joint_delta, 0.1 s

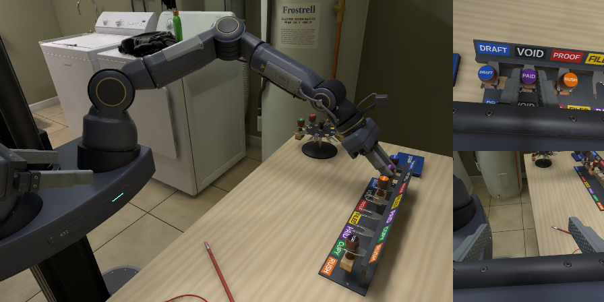R joints 11 -2 0 137 53 59 48, 295 -78 267, 12 88 -45, 99 -11 5, 110. L joints 48 59 45 68 115 -23 4, 705 437 90, 71 -3 -70, -4 -100 0, 22. Torso joints 521. Camera 745 -271 512, -50 71 -49, 83 55 -6

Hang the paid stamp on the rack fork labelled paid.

R500500500500500500499500 L521476494544495522517478
